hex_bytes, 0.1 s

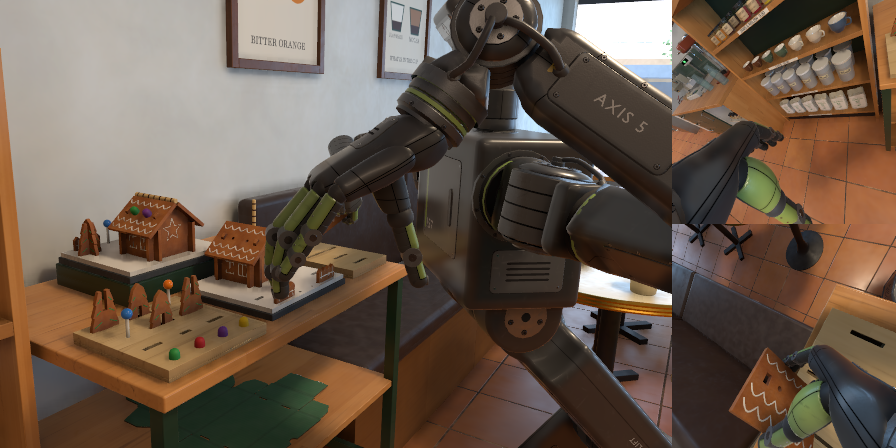R 8 291 1542, -44 38 81, 60 80 -5, 93, tips 14 -7 124, 24 102 125, 6 101 126, -10 42 56, -22 42 51. L 16 151 467, 0 100 0, 99 0 13, 96, tips 15 12 123, 21 -106 124, 4 -106 125, -13 -107 122, -28 -104 102. Base. Camera 1236, 1 22 97, 100 -2 0

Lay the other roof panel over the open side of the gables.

78F88E7E67377FF9AC2FD800800800800800800800800800800800800800800800800800800800800800000800800800800800800800800800800800800800800800800800800
